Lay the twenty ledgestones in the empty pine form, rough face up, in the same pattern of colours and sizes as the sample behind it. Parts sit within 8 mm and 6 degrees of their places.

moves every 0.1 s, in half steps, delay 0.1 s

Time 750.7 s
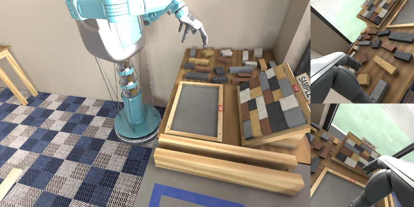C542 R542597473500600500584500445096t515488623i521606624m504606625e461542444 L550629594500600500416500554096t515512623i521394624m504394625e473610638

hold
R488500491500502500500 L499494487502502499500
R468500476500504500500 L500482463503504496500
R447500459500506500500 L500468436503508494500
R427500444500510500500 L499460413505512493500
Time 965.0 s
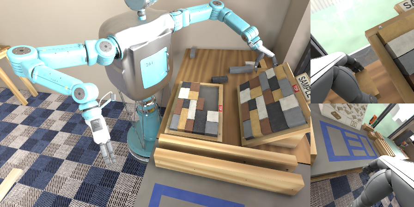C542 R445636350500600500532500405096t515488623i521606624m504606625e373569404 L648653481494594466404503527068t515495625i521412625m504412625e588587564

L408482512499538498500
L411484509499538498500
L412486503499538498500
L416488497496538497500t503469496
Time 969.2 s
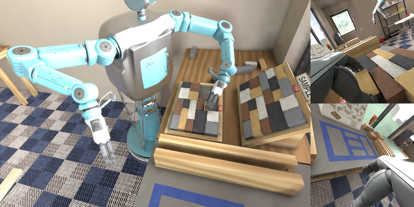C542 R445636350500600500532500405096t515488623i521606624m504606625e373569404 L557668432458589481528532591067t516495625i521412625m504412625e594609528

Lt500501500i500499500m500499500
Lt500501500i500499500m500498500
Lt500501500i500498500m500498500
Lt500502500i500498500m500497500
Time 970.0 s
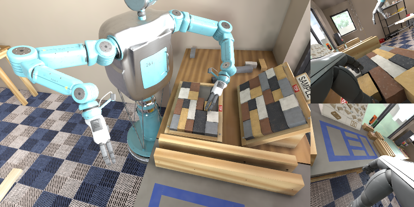C542 R445636350500600500532500405096t515488623i521606624m504606625e373569404 L557668432458589481528532591083t516502625i521404625m504404625e594609528

Lm500502500
L499498498m500503500
L497498495
L497498490
L499498489
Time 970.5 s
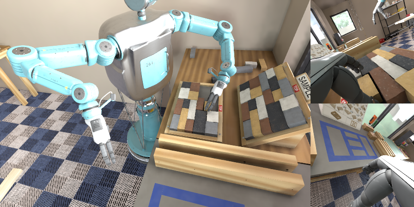C542 R445636350500600500532500405096t515488623i521606624m504606625e373569404 L557668431458589481528532591083t515502624i521404625m504404625e594609528

L497500490
hold
L499500498
Lt500499500
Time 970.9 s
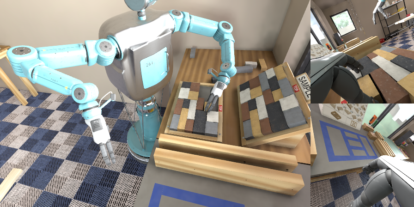C542 R445636350500600500532500405096t515488623i521606624m504606625e373569404 L557668430458589481528532591084t515503624i521404625m504404625e594609526

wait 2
L501476502t500494500i500507500m500506500
L506452510502500499500t500489500i500512500m500511500e511460512
L527450535504498495500t500499500i500501500m499500500e512448537
L549464559506494494500t500491500i500505500m500502500e507454562
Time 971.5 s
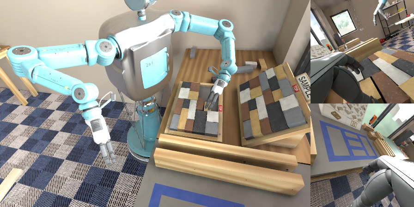C542 R445636350500600500532500405096t515488623i521606624m504606625e373569404 L557663431458589482528532591072t515497624i521411625m504410625e595605527

L564482577507494492500t500490500i500506500m500503500
L569494583508494489500t500496500i500506500
L569498583508494489500t500499500m500505500
L569498583509494491500t500493500i500505500
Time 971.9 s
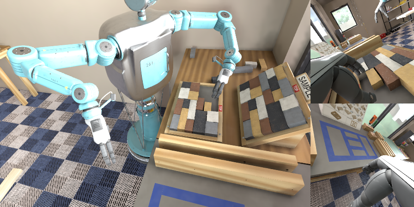C542 R445636350500600500532500405096t515488623i521606624m504606625e373569404 L570658445464592484525526593059t515489625i521417625m504413625e595597542

L569500583509494491500t501483498i500511499m500504499
L571500582508494489500t500502500i500499500m500501500e480476559
L569500583509494488500
L569500583509492488500
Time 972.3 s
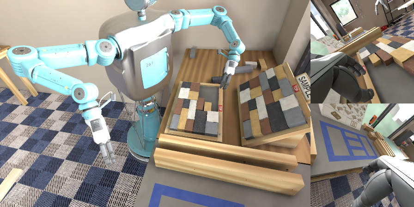C542 R445636350500600500532500405096t515488623i521606624m504606625e373569404 L583658461471595487523520595044t516479624i521424625m504417625e591594557

L569500583508492489500i500497500
L569500583508494489500
L569500583508494489500
L569500583508492489500
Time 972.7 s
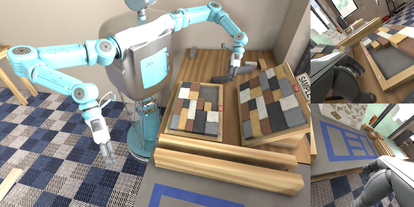C542 R445636350500600500532500405096t515488623i521606624m504606625e373569404 L599658480481598491519512597058t515490625i521417625m504416625e586591567

L571500582508492489500
L571500582507494487500
L569504583507494487500
L568508581506492490500
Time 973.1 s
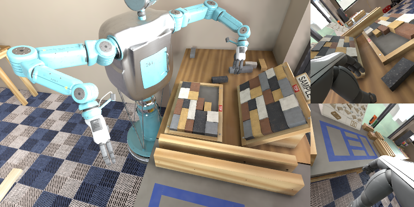C542 R445636350500600500532500405096t515488623i521606624m504606625e373569404 L615658498489599495514506599058t515490625i521416625m504416625e582589574

L566512577506492490500
L562514573506494490500
L549510559506496490500
L535506542503496494500
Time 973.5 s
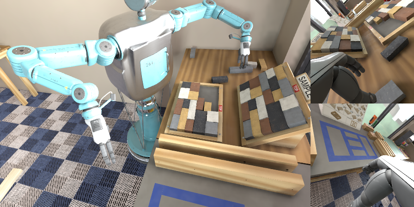C542 R445636350500600500532500405096t515488623i521606624m504606625e373569404 L629660515497600498510502600059t515490625i521416625m504416625e581588575

L519502521503498496500
hold
L500500500
hold
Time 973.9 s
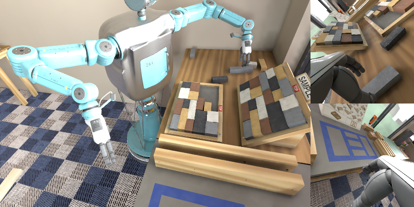C542 R445636350500600500532500405096t515488623i521606624m504606625e373569404 L634661520500600500508500600059t515490625i521416625m504416625e581588575

hold
L499524498500498500500t500495500i500505500m500505500
L499548498
L500550500500498500500t500495500i500505500m500505500
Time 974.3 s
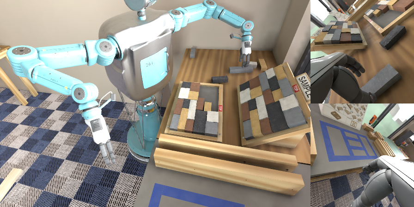C542 R445636350500600500532500405096t515488623i521606624m504606625e373569404 L633664520500600500508500600054t515488625i521419625m504419625e581589575

L501534502t500496500i500505500m500505500
L498524501t500496500i500505500m500505500
L498520501t500496500i500505500m500505500
L500514500t500496500i500505500m500505500
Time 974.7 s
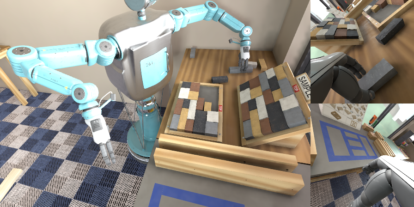C542 R445636350500600500532500405096t515488623i521606624m504606625e373569404 L633671520500600500507500600044t515483625i521424625m504424625e582591573

Lt500495500i500505500m500505500
L500502500t500495500i500505500m500505500
L500502500t500495500i500499500m500500499
Lt500495499i500503499m500502499
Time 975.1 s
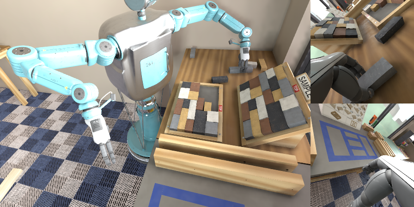C542 R445636350500600500532500405096t515488623i521606624m504606625e373569404 L633673520500600500507500600034t516478625i521429625m504429625e583591572

Lt501485496i499510497m500506498
Lt502475492i499518495m500510497
Lt502473491i499519495m500511497
Lt502473491m500511497
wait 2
L500476500
L499450498
L487426485500494500500
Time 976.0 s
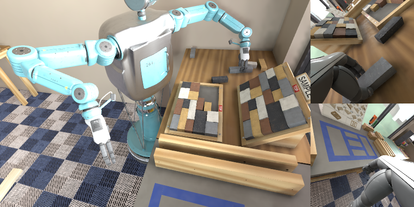C542 R445636350500600500532500405096t515488623i521606624m504606625e373569404 L633672520500600500507500600031t515476624i521430625m504430625e583591573

L469418469501488502500
L448436449502480503500
L435464433504474507500
L428486421504470507500
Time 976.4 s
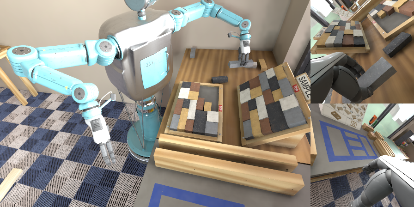C542 R445636350500600500532500405096t515488623i521606624m504606625e373569404 L627657515499600501499499600031t515476624i521430625m504430625e578586579

L429494418504468507500
L430498416504468507500
L433498414505468509500
L437498412507468508500
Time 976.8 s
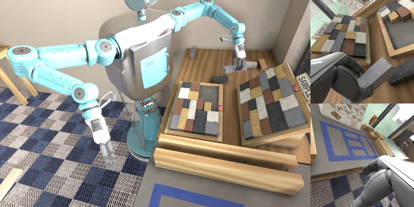C542 R445636350500600500532500405096t515488623i521606624m504606625e373569404 L613656498494600505477494597031t515476624i521430625m504430625e578586579

L438496411506468506500
L440498410507468505500
L444498408507468505500e549526415
L447498406507468505500
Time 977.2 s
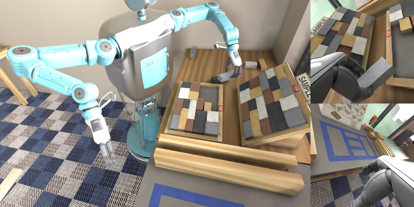C542 R445636350500600500532500405096t515488623i521606624m504606625e373569404 L599656480488599508457488589031t515476624i521430625m504430625e586591568

L452496406507468505500
L451498404509468504500
L454498402509470504500
L458498400509470504500
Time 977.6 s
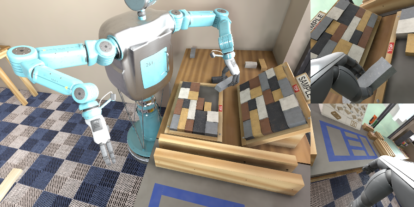C542 R445636350500600500532500405096t515488623i521606624m504606625e373569404 L588656460483598511438481576031t515476624i521430625m504430625e595597546

L460498401509470504500e502512366
L462498404510472501500e492506367
L467500408510474501500e482506377
L474500425507480501500e477508405
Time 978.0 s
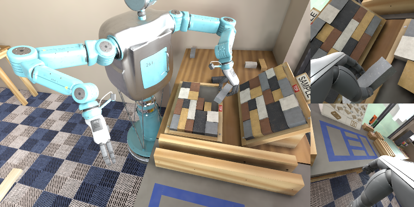C542 R445636350500600500532500405096t515488623i521606624m504606625e373569404 L580656439478597514424474560031t515476624i521430625m504430625e596601517

L481498446505486502500e479500434
L490498474503492501500
hold
hold
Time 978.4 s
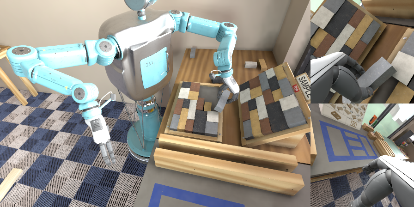C542 R445636350500600500532500405096t515488623i521606624m504606625e373569404 L575657428475596516418470550031t515476624i521430625m504430625e591601502

hold
hold
B496498505
B485494518
